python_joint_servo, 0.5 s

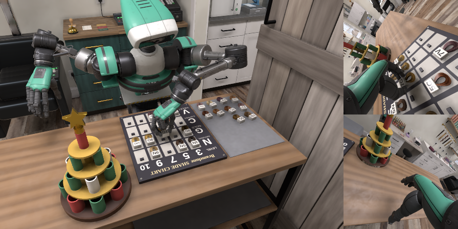R joints 79 131 -32 129 106 -73 35, 368 -437 1023, 1 -1 -100, 92 -38 1, 96, tips 15 -12 123, 21 106 124, 4 106 125, -13 107 122, -28 104 102. L joints 125 29 -95 97 113 -54 -29, 524 -60 912, 17 0 -99, 1 100 0, 24, tips 15 -26 124, 23 -66 125, 6 -65 125, -10 -42 56, -22 -42 51. Torso joints 115. Base. Camera 1183 -271 1503, -75 28 -60, 35 94 0
right.servo_j([1.387, 2.286, -0.555, 2.249, 1.854, -1.269, 0.616])
right.gripper.move(0.096)
right.move_thumb(0.015, -0.012, 0.123)
right.move_index(0.021, 0.106, 0.124)
right.move_middle(0.004, 0.106, 0.125)
right.move_ring(-0.013, 0.107, 0.122)
right.move_little(-0.028, 0.104, 0.102)
left.servo_j([2.176, 0.508, -1.654, 1.695, 1.971, -0.945, -0.506])
left.gripper.move(0.024)
left.move_thumb(0.015, -0.026, 0.124)
left.move_index(0.023, -0.066, 0.125)
left.move_middle(0.006, -0.065, 0.125)
left.move_ring(-0.010, -0.042, 0.056)
left.move_little(-0.022, -0.042, 0.051)
torso.move(0.115)
base.move(0.000, 0.000, 0.000)

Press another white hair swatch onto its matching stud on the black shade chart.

left.servo_j([2.164, 0.491, -1.659, 1.689, 1.954, -0.932, -0.507])
left.gripper.move(0.010)
left.move_thumb(0.015, -0.035, 0.122)
left.move_index(0.023, -0.062, 0.124)
left.move_middle(0.006, -0.061, 0.124)
